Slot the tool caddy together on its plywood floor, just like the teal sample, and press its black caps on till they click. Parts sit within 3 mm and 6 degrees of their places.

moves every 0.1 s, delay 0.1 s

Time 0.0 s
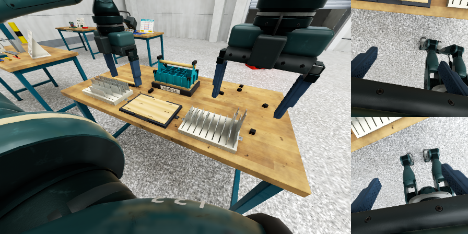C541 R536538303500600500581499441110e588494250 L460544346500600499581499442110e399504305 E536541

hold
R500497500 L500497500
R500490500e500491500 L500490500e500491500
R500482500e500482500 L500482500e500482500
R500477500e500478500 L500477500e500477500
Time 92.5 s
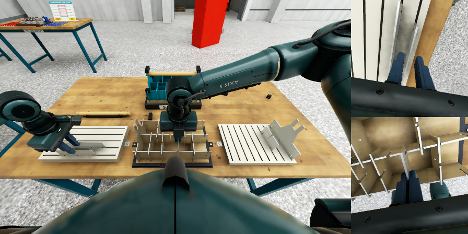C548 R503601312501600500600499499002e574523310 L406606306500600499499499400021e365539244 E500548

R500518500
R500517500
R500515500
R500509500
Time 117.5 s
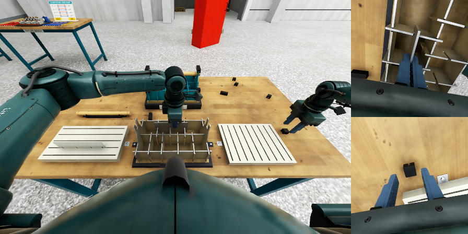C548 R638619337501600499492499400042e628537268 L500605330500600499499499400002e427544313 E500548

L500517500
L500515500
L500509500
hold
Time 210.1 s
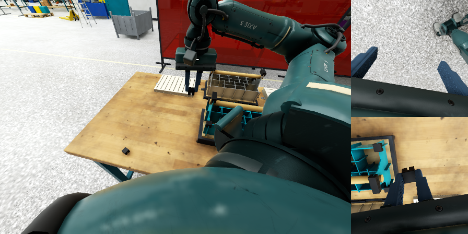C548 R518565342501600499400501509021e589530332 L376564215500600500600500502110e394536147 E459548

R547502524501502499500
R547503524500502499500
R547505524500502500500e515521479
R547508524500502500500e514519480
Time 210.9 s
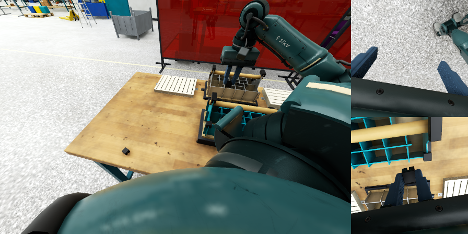C548 R559572362501600499401501515021e606545312 L376565215500600500600500502110e394537147 E459548

R544518524501502499500e508489487
R544519523501502500500
R544519523501502500500
R544519524
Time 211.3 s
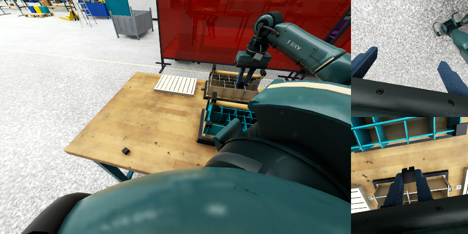C548 R576578370501600498402502518021e610542306 L376564215500600500600500502110e394536147 E459548

R544519524501502499500
R544519523
R544519523500502500500
R543520523500502500500
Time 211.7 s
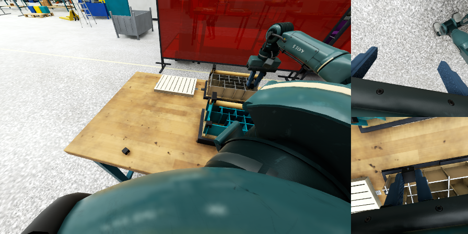C548 R595587379501600498402501520021e609540307 L376564215500600500600500502110e394536147 E459548

R542520523501502499500
R539518522
R528516516501501499500
R516515510
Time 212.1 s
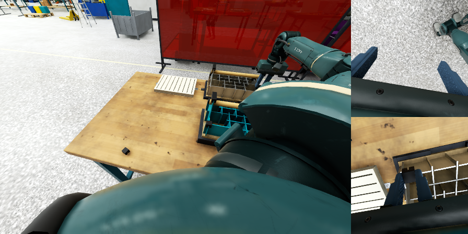C548 R617596389501600498403501523021e604539316 L376564215500600500600500502110e394536147 E459548

R507509506
R502502503
hold
R500500500
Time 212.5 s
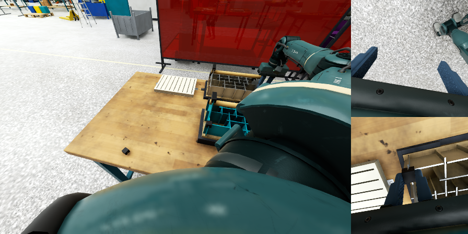C548 R621600392501600499403502524021e601539320 L376564215500600500600500502110e394536147 E459548

hold
R500503501
R500506501
R500508501
R500508500
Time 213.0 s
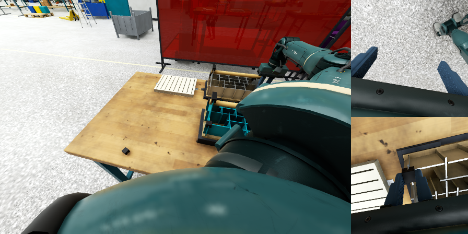C548 R621601392502600499403502524021e601539321 L376564215500600500600500502110e394536147 E459548

R500508500
R500509500
R500511500
R500510500
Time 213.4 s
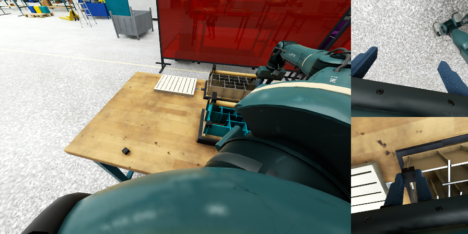C548 R621605392502600499403502524021e600539321 L376564215500600500600500502110e394536147 E459548

R500509500
hold
R500506501
R500503501
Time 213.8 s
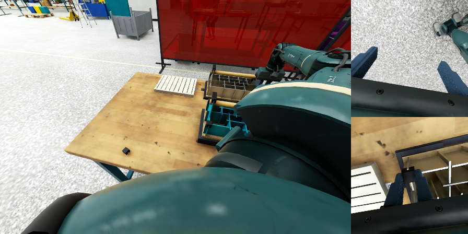C548 R622605393502600499403502524021e600539322 L376565215500600500600500502110e395537148 E459548

R500499501499500500500
R500496501
R500496500
hold
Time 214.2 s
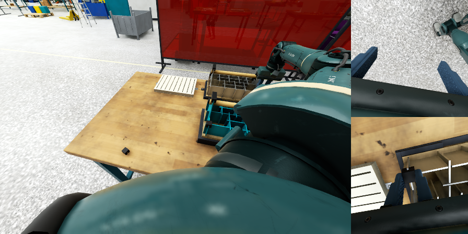C548 R621605392501600498403502523021e600539322 L376564215500600500600500502110e394536147 E459548

hold
R500501500
R500503500500501501521
hold
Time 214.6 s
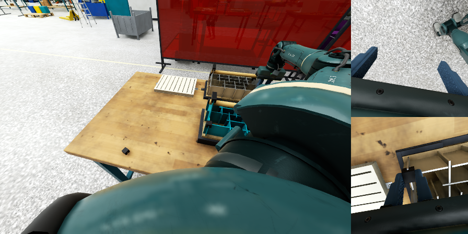C548 R621604392502600498403502523021e600539322 L376564215500600500600500502110e394536147 E459548

R500501500
hold
R500499500
R500489500
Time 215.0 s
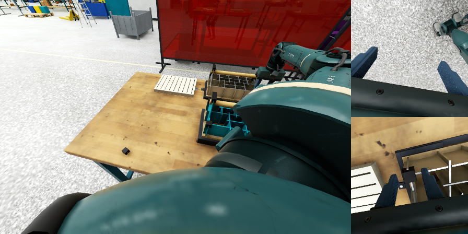C548 R621605392501600498403501524042e599539322 L376564215500600500600500502110e394536147 E459548

R498479499500499500500
R488471494500497500500e510502487
R476468489500495500500e514504480
R465472483500493500500e515506477
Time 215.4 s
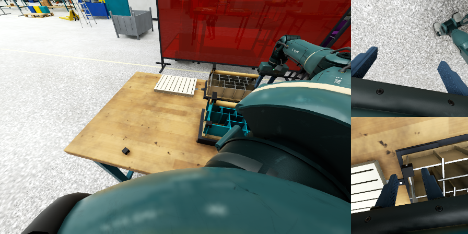C548 R619597391501600498403501522042e602539319 L376564215500600500600500502110e394536147 E459548

R458479479500492500500
R454484478500491500500
R453484478499490500500
R453484478499490500500
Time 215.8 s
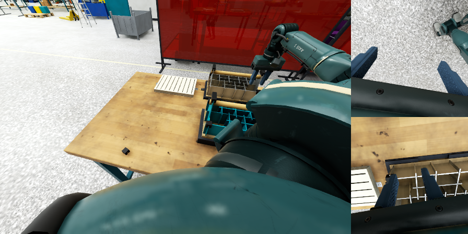C548 R602587384502600500401502511042e608541310 L376564215500600500600500502110e394536147 E459548

R453484478499491501500
R454484478499491501500e500504499
R453484477499490501500
R453484478499490501500
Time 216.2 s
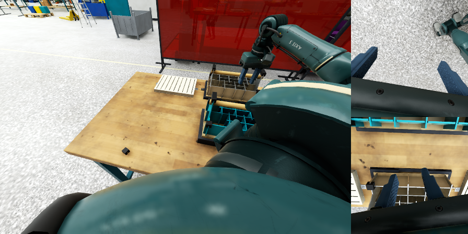C548 R582580375502600500400502497042e609542307 L376564215500600500600500502110e394537147 E459548

R453485478499491500500
R453486478499491500500
R452487478499490501500
R452489477499490501500
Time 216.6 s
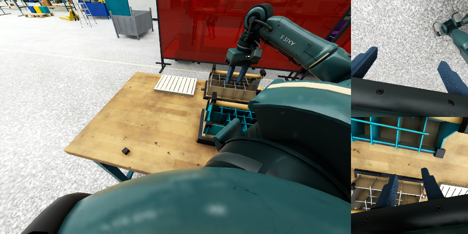C548 R561573366502600500401502483042e607540311 L376564215500600500600500502110e394536147 E459548

R452492477499490500500
R451496477499490500500
R451500477499490501500
R452504477499491501500
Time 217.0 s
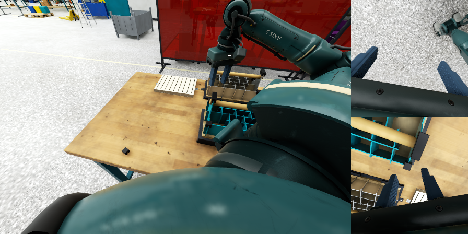C548 R540569356502600500405502468042e601538320 L376564215500600500600500502110e394536147 E459548

R453509478500491500500
R454515479500491500500
R456520479499491501500e471495522
R457523480500491501500e469495522
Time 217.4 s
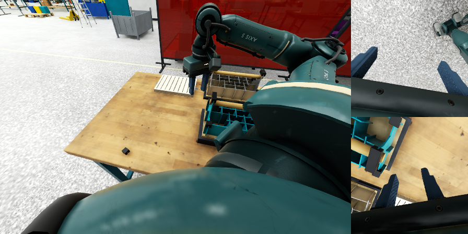C548 R520573347502600500411502455042e590535331 L376564215500600500600500502110e394536147 E459548

R458524480500491501500e465497522
R458526480500491501500e461499521
R458526481500492501500
R458526481500492500500
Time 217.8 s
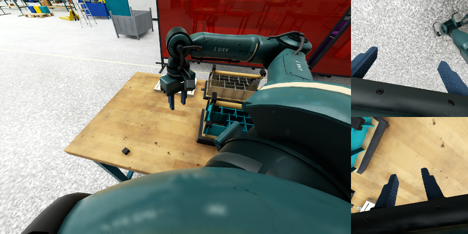C548 R501584338501600500417501444042e575534341 L376564215500600500600500502110e394536147 E459548

R458526480500491500500
R458526480500491501500
R458525481500492501500
R458525481500492501500
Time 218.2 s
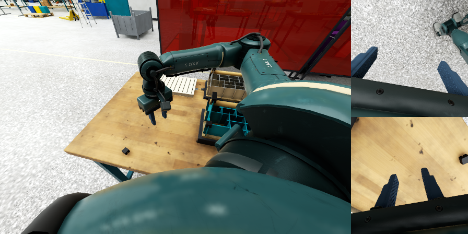C548 R482595329502600500426501433042e554537348 L376564215500600500600500502110e394536147 E459548

R458526481500492501500e451509501
R458526481500492501500
R458525481500491501500
R459525481500491500500
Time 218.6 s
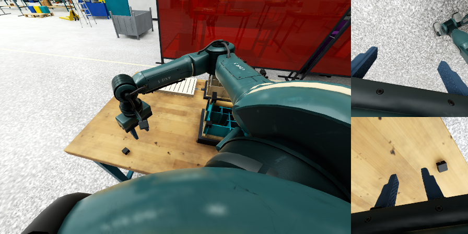C548 R466605322501600500433501426042e532542349 L376564215500600500600500502110e394536147 E459548

R462524483500492500500
R472520488500495501500
R484516493500497501500
R493509498
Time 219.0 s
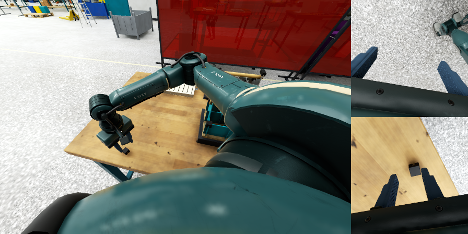C548 R448617313501600500443501418042e515548345 L376564215500600500600500502110e394536147 E459548

R498503500
hold
hold
R500505501
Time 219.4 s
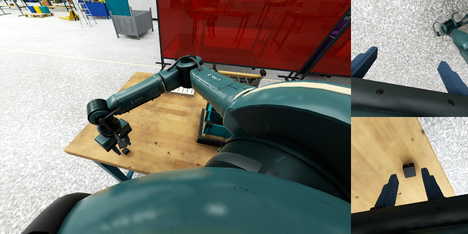C548 R446619312501600500444500417042e513549344 L376564215500600500600500502110e394536147 E459548

R499510500
R499512500
R500511500
hold
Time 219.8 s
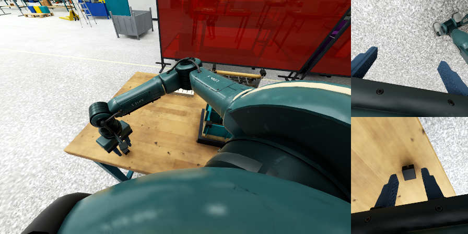C548 R446623312501600500444500417042e512551343 L376564215500600500600500502110e394536147 E459548

R500502500
hold
R500500500500500500460
R500500500500500500460
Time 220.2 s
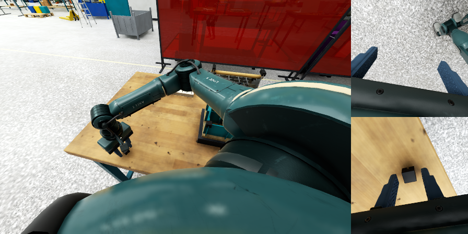C548 R446624312501600500444500417042e512552343 L376564215500600500600500502110e394536147 E459548

R500500500500500500460
hold
hold
hold
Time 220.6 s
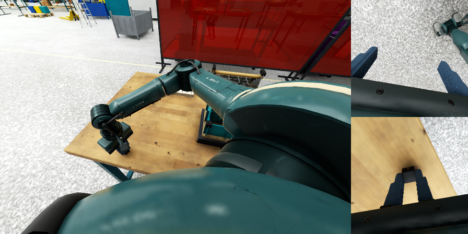C548 R446624312501600500444500417021e512552343 L376564215500600500600500502110e394536147 E459548

R500495500
R500485501
R506477506500497500500
R516473514500492500500
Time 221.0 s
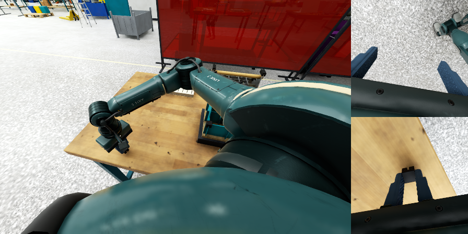C548 R447620313501600500445500417021e513551344 L376564215500600500600500502110e394536147 E459548

R525477522500487500500
R532486528500484500500
R535493531500483500500
R535495532500482500500e542490506
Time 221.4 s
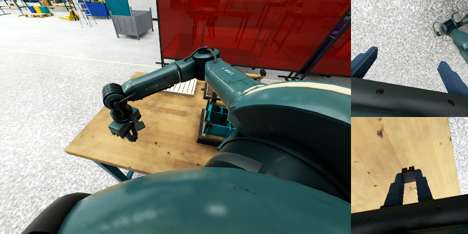C548 R458612323500600500463500407021e525545348 L376564215500600500600500502110e394536147 E459548

R535494532500482500500
R535494532500482500500
R536495531500482500500
R536494532501482500500
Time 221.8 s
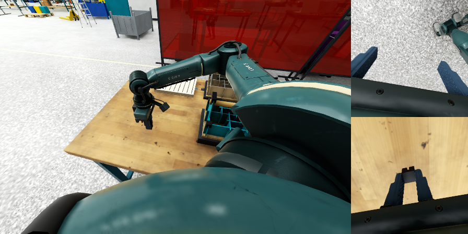C548 R474609337500600500489499401021e545541349 L376564215500600500600500502110e394536147 E459548

R535494532501482500500
R535494531500481499500
R535495532500481499500
R535495532500482500500
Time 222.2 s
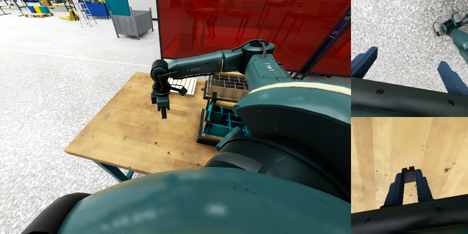C548 R490607351500600500517500401021e562540346 L376564215500600500600500502110e394536147 E459548

R536494532500482500500
R535494531500482500500
R535494532501482500500e522495490
R535495532501481499500
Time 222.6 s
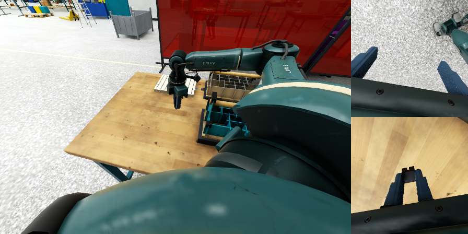C548 R505604364500600499543499410021e575539341 L376564215500600500600500502110e394537147 E459548

R535494532500481499500
R536495532500482499500
R536494532501482500500
R536494531501482500500
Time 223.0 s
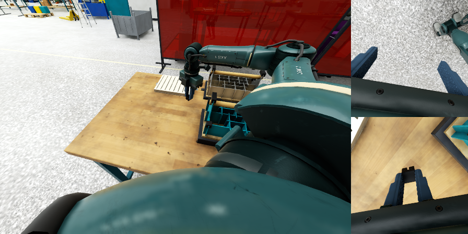C548 R521602378501600499566499425021e582538337 L376565215500600500600500502110e394537147 E459548

R535495531500482500500
R535495532500481499500
R535494533501481499500
R535494532501482499500
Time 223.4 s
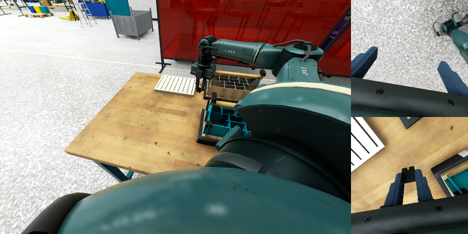C548 R535600390501600499582499443021e585538335 L376565215500600500600500502110e394537147 E459548

R535496531501482500500
R533498530501482500500
R527502525501485499500
R518507517500490499500
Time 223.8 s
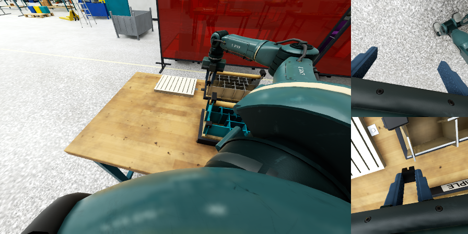C548 R552598405501600499595499469021e583538337 L376565215500600500600500502110e394537147 E459548

R510508509500495500500
R504504504501498500500
hold
hold
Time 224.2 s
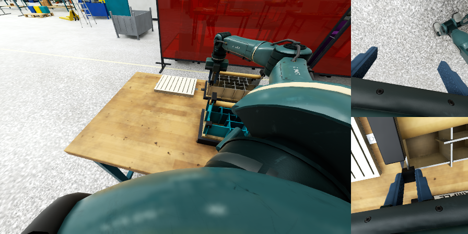C548 R556601408501600499597499476021e581539338 L376565215500600500600500502110e394537147 E459548

hold
R499503500
R499506500
R499508500
R500508500
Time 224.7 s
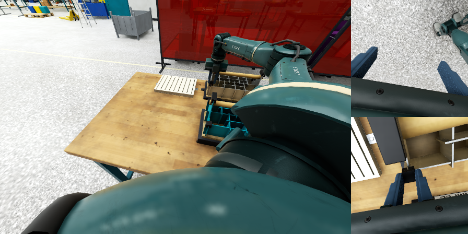C548 R556602408501600500597499476021e580539338 L376565215500600500600500502110e394537147 E459548

R500509499
R500510500
R500510500e497499502 Le500501500
R500510500
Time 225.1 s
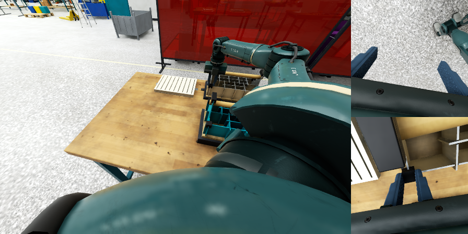C548 R556606408501600500597499476021e580540338 L376565215500600500600500502110e394537147 E459548

R500510500
R500509500499500500500
R500506501
R500503501
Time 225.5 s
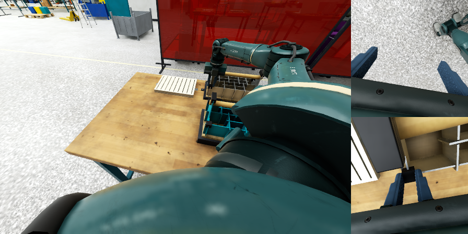C548 R556606409502600500597498476021e580540339 L376565215500600500600500502110e394537147 E459548

R500499500
R500497500
R500496500
hold
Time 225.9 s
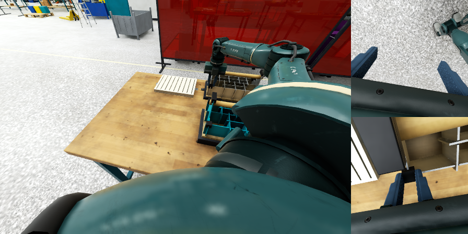C548 R556606408502600499597498476021e580539338 L376565215500600500600500502110e394537147 E459548

hold
hold
R499501500
R499503500500500500521
hold
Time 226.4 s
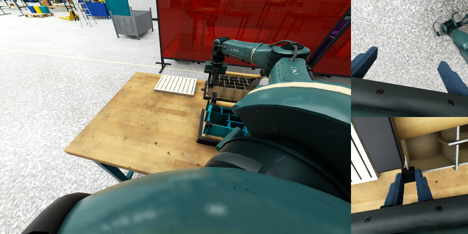C548 R556605408501600499597499476021e580540338 L376565215500600500600500502110e394537147 E459548

hold
hold
R501499500
R501489500
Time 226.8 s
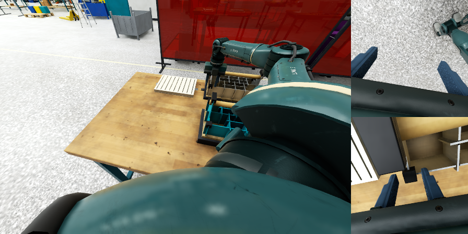C548 R555606408501600499597499476042e580540339 L376565215500600500600500502110e394537147 E459548

R499478499500500500540
R490468491500500500540
R480463483500500499540
R472464476500500499540
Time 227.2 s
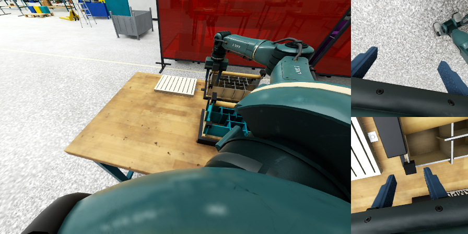C548 R554597407501600499597499476055e581538338 L376565215500600500600500502110e394537147 E459548

R467470471500500500540
R465473469499500500537
R464473469
R463473469
